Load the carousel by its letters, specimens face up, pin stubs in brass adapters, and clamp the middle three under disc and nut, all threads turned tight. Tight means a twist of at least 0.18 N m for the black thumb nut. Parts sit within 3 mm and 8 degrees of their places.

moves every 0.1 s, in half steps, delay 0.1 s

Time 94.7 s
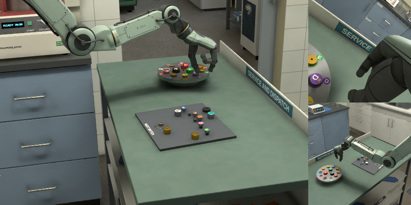C523 R542666706505600501599495512017t520531649i521582650m508552589r487548579e431623663

R501502399500506500500
R501502399498508501500
R501502399498508501500
R501504399500506500500
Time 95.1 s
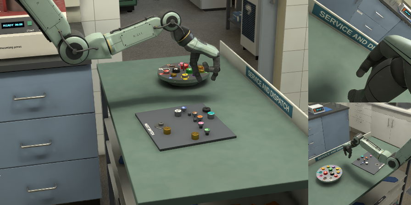C523 R542667683505600501600495507017t520531649i521582650m508552589r487548579e427626654

R502508401500506500500
R502512401498508501500
R500516402497508499500
R501524406499506498500
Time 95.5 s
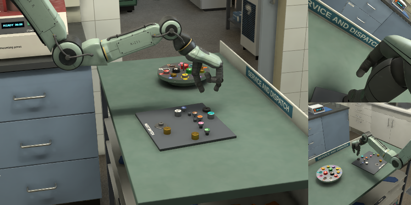C523 R543669661505600500600495502017t520531649i521582650m508552589r487548579e425628647

R499534426500504500500
R500542460
R500534486
R501516497
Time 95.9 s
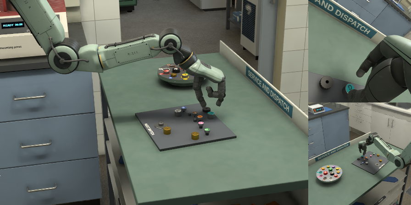C523 R543675648505600501600495500017t519531649i521582650m508552589r487548579e424628643

hold
hold
hold
R500510500
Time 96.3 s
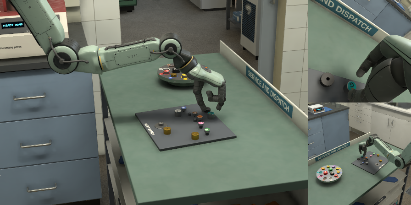C523 R543678648505600500600495500017t519531649i521582650m508552589r487548579e424628643

R500520500
R500522500
R500518500
R500512500
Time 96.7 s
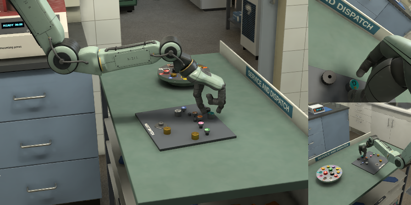C523 R543682648505600500600495500017t519531649i521582650m508552589r487548579e424628643

R500508500
hold
hold
hold
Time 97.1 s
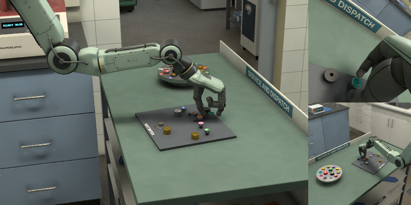C523 R543683648505600500600495500017t519531649i521582650m508552589r487548579e424628643

Rt500504500i500495500
Rt500505500i500494500
Rt500505500i500494500
Rt500504500i501493500
Rt500501500i501496500
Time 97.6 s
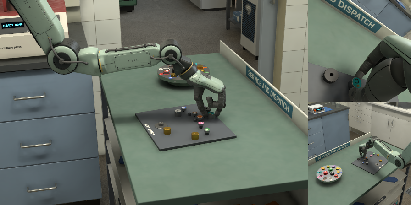C523 R543683648505600500600495500009t520536649i521576651m508552589r487548579e424629643

Rt500504499i501494498
Rt501509497i501491496m500500497r500500497
Rt501514496i501488496m500500496r500500496
R500488500
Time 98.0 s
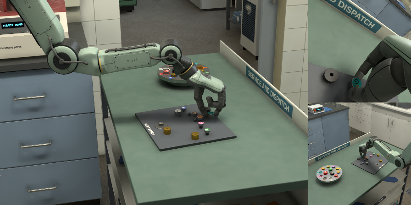C523 R543683648505600500600495500008t520536648i521573650m508553587r487548577e424629643

R498466501m500500496r500500497
R498448516m500500496r500500497
R497438543r500500497
R496442570m500500496r500501497
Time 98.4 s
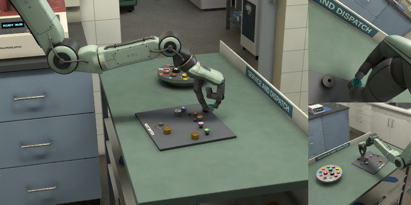C523 R543673652505600500600495499008t519536648i521574650m508553582r487548573e424628645

R495456587r500501497
R494472597m500500496r500501497
R492482601
R492488601m500501497r500501498
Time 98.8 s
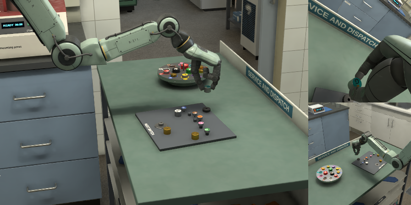C523 R541666670505600500600495499008t519536648i521574650m508553578r487550570e425628650

R493492603
R493496603
R492498601t502512497r500502499
R492498601
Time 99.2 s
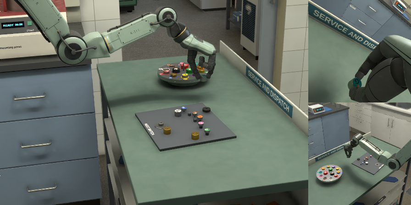C523 R539665692505600500600495499008t519536648i521574650m508554576r487550568e427626658

R493498603
R492500601500502500500
R492500601
R493500603
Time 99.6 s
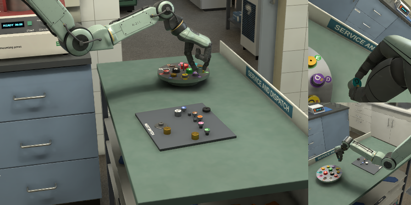C523 R537664718505600499600495498008t520536648i521574650m508554576r487552567e430621672

R492500601
R492502601
R492502601
R494504600
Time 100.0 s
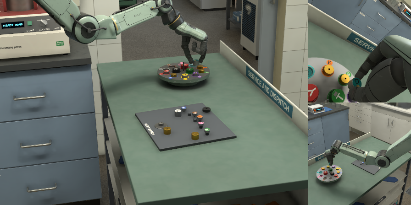C523 R536665741505600499600495498008t520536648i521574650m508554576r487552567e434613684

R494508600
R493516581
R494524549
R497524521
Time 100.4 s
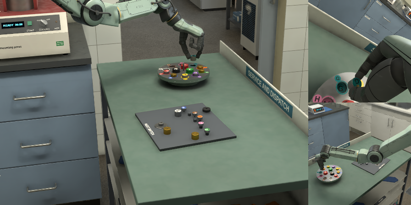C523 R534669758505600499600495498008t520536648i521574650m508554576r487552567e438602696

R501512504
hold
hold
hold
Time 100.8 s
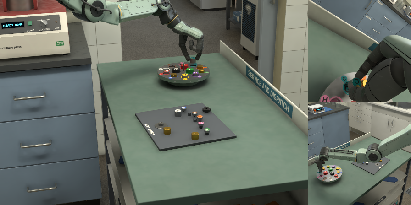C523 R534670759505600500600495498008t520536648i521574650m508554576r487552567e439601697

R500506500
R500512500
R500514500
R500512500
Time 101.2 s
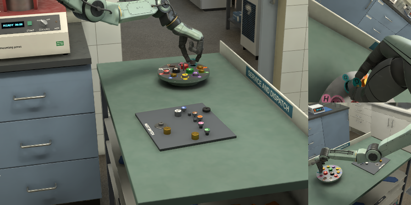C523 R534672759505600500600495498008t520536648i521574650m508554576r487552567e439600697

R500512500
R500510500
R500506500
hold
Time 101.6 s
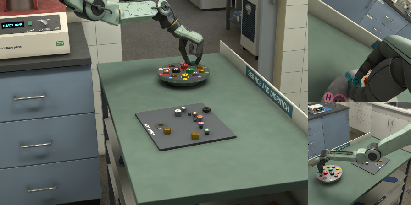C523 R534675759505600500600495499008t520536648i521574650m508554576r487552567e440600698

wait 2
Rt501506498i501494498
Rt501500500i500499500
Rt500499500i500501500
hold
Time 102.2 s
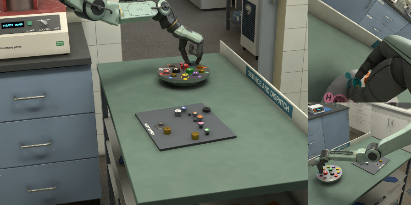C523 R534675759505600500600495498009t520535648i521574650m508554576r487552567e440600698

Rt500499500i500501500
Ri500501500
Rt500495500i499505500m500500501r500500501
Ri499506500m500501504r500498505
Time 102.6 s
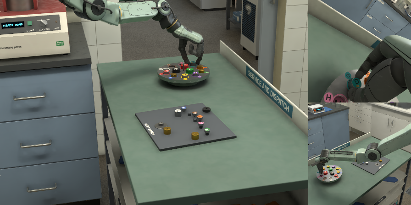C523 R534675759505600500600495498012t520534649i521576650m508554576r487552567e440600698

Rt499497500m500500506r500499506
Rt499500500m500499509r500499506
R500486500r500499506
R500462500t500501500m500501504r500498505
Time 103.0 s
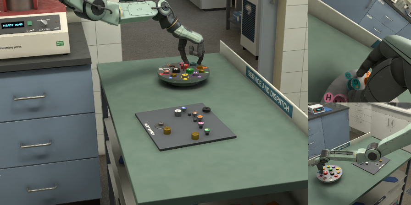C523 R534674759505600500600495498018t519530649i520582650m508553584r487551574e439600697

R498452487m500500503r500498504
R493458464
R489466450
R486470442m500500502r500500501
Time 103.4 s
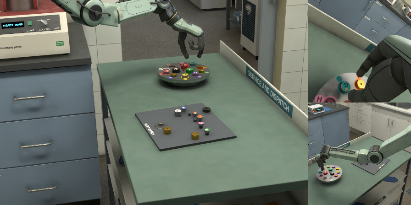C523 R533665754505600500600495498017t519531649i520582650m508553588r487548579e435608691

R483478427498498501500
R482486411498496501500
R480490401500496500500
R478492393500496500500
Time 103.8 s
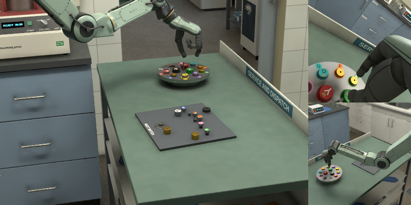C523 R530660737506600500600494500017t519531649i520582650m508553589r487548580e428620678

R475496389498494501500
R476500391498494501500
R476502391499496503500
R478502390499496503500
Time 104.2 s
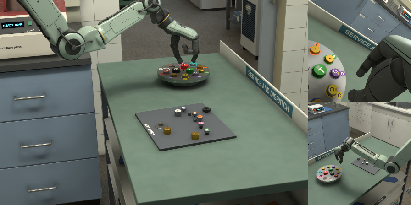C523 R525659716506600501600494504017t519531649i520582650m508553589r487548580e421627667

R478502390498496501500
R476500391498496501500
R476500391498494501500
R478502393
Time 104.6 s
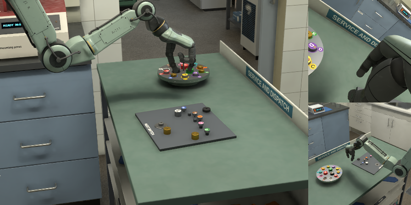C523 R519659689505600501600495508017t519531649i520582650m508553589r487548580e410633653

R478502393500496500500
R478502393500494500500
R478502393498494501500
R478504393498496501500
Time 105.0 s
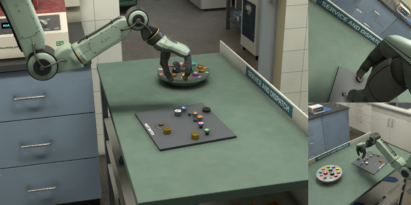C523 R515659665506600501599494512017t519531649i520582650m508553589r487548580e402636645

R478508393498496501500
R476512394498496501500
R477518396498496501500
R478526397498496501500
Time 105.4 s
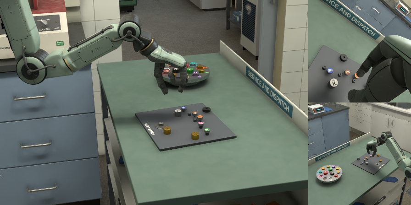C523 R509661641505600501599495516017t519531649i520582650m508553589r487548580e398636641

R479542406500496500500
R483558420500496500500
R490564452
R496556483
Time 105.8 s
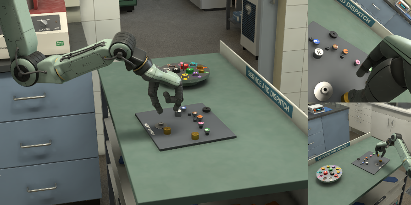C523 R505672621505600502598495519017t519531649i520582650m508553589r487548580e395637638

R499534498
hold
R501500502
hold
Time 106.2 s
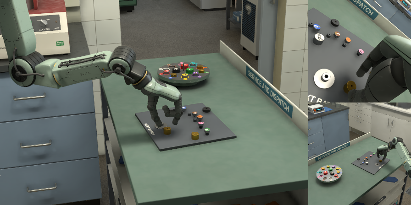C523 R505678621505600501598495519017t519531649i520582650m508553590r487548580e394637639

R500502500
R500510500
R498520501
R498522501
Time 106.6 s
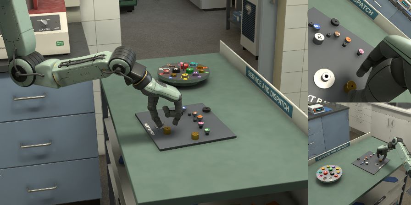C523 R505679621505600501598495519017t519531649i520582650m508553590r487548580e394637639

R500518500
R500512500
R500508500
R501504502
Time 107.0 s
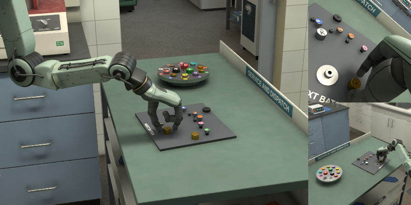C523 R505683621505600501598495519017t519531649i520582650m508553590r487548580e394637639

hold
hold
hold
Rt500503500i500495500
Rt500505500i501493500
